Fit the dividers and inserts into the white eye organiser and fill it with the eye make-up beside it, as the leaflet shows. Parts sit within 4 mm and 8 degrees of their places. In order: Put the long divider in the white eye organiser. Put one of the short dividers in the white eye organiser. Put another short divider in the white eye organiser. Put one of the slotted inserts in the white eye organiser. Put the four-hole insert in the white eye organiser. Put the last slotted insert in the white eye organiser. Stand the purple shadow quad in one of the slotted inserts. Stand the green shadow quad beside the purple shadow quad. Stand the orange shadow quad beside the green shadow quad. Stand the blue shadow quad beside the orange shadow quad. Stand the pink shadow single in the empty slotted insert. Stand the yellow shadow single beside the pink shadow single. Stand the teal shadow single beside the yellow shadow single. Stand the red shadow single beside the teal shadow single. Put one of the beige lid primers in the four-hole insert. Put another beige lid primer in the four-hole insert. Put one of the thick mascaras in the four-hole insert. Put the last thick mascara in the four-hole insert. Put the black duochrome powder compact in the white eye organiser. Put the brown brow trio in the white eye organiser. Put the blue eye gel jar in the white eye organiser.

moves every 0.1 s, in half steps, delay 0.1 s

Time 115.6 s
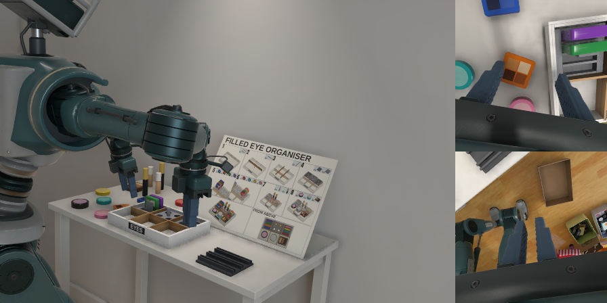C514 R481619538499600500552501415013e476550463 L424641652513599511552502415069e366551689

L480538508490512517500
L491528504495506509500
hold
hold
L500500500
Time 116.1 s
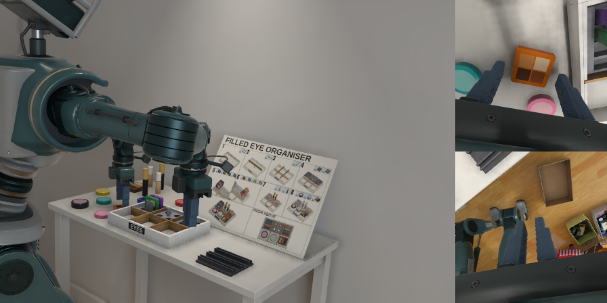C514 R481618538499600500552501415013e476550463 L418649654500600500543501410069e366555689

hold
L500502500
L500506500
L500514500
L500522500
L500526500
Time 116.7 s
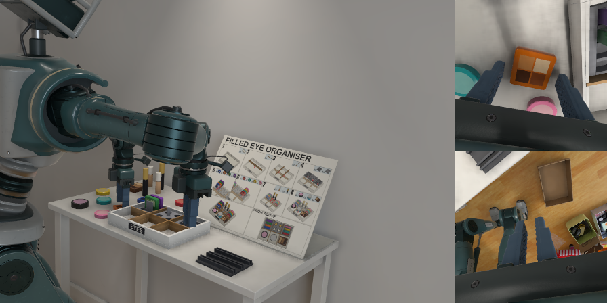C514 R481618538499600500552501415013e476550463 L418652654499600501543501410069e367557689

L500524500
L500516500
L502508499
hold
hold
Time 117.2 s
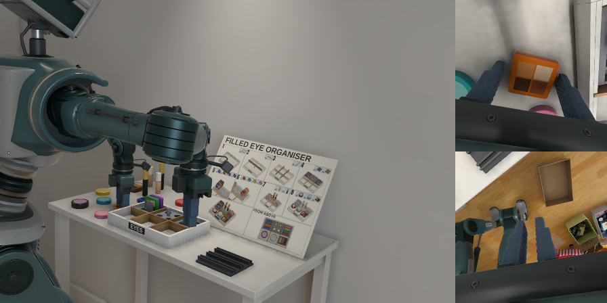C514 R481618537499600500552501415013e476550463 L419656654500600501543501410069e368559688

L500500500500500500479
hold
hold
hold
hold
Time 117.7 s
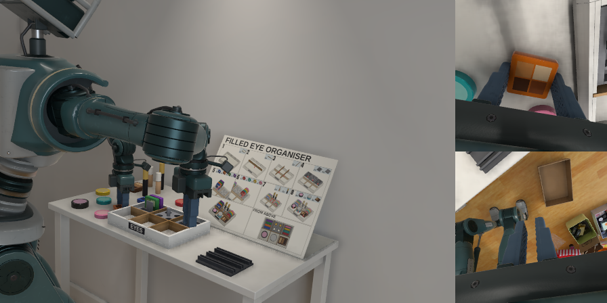C514 R481618538499600500552501415013e476550463 L419656654500600501543501410053e368559688

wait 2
L498494501
L495486504500502500500
L491484510500504500500
L487490516500506500500
L484500519500506500500
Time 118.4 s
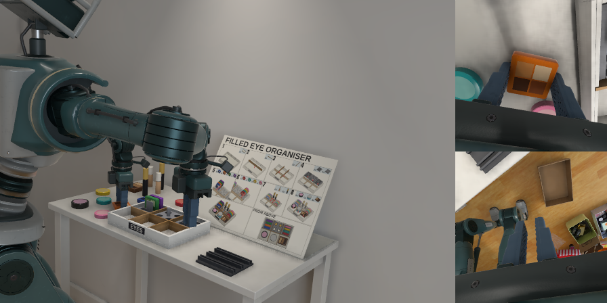C514 R481618537499600500552501415013e476550463 L417653656500600501541501409053e364557689

L485506517500506500500
L490510513e483510500
L494512507e488518498
L497510503
L499506503500500500516
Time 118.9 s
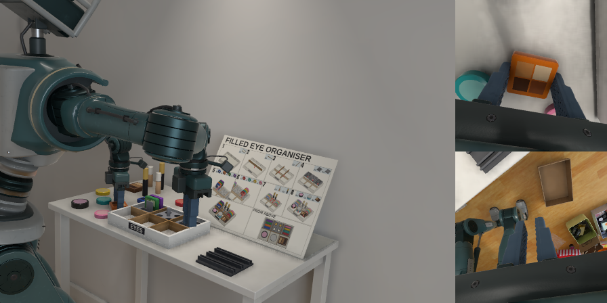C514 R481618538499600500552501415013e476549463 L414655658499600501538501408053e361559689

hold
L500502500
hold
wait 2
L500494500499500503500
L502484499498500505500
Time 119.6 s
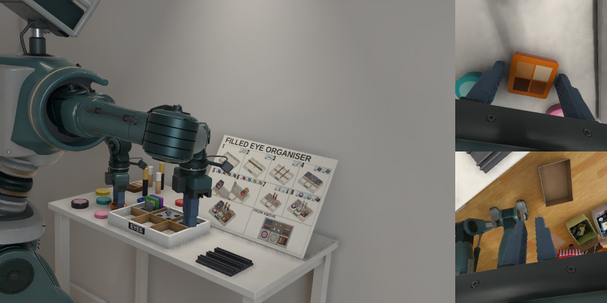C514 R481619537499600500552501415013e476549463 L414656659499600501538501408069e360559689

L503472501495500515500
L503466501492500527500
L506470504484500541500
L508478503480500551500
L507486501478500552500
